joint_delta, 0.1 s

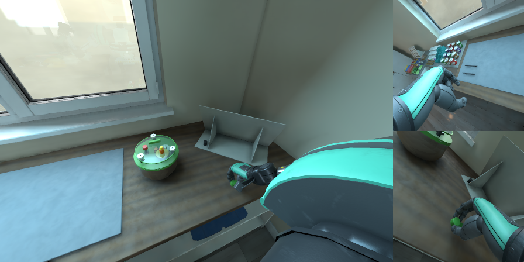R joints 46 104 -98 129 -7 -32 103, 290 -409 50, 4 -2 -100, 98 -18 5, 16, tips 15 30 124, 24 62 126, 6 61 125, -10 41 57, -21 40 52. L joints 10 57 26 128 47 -110 40, 389 428 352, 0 -1 -100, -86 -51 1, 21, tips 15 -22 125, 15 -72 125, 7 -43 74, -10 -40 66, -22 -39 60. Torso joints 321. Base. Head -35 35. Camera 96 -50 611, 64 -47 -61, -57 -82 3

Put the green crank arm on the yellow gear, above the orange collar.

R500500502501504499497485t501511496i499493498m500496498r499501499l500501499 L500500500500500500500499t500500500i500500500m500500500r500500500l500500500 B500500500
